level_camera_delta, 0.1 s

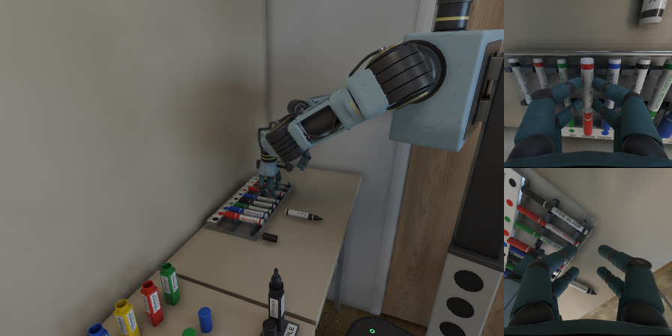R 150 465 1081, -4 99 -10, 98 6 17, 28, tips 19 -22 131, 19 22 131, -19 22 131, -19 -22 131. L 49 535 1011, 2 100 7, -44 8 -89, 8, tips 19 11 129, 19 -13 130, -19 -13 131, -19 12 130. Base. Camera 576, -2 40 92, 100 4 0

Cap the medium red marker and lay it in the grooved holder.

R500500500500500500501t500500500i500501500m500500500r500500500 L498516501501500501492t500501500i500499500m500499500r500501500 B500500500
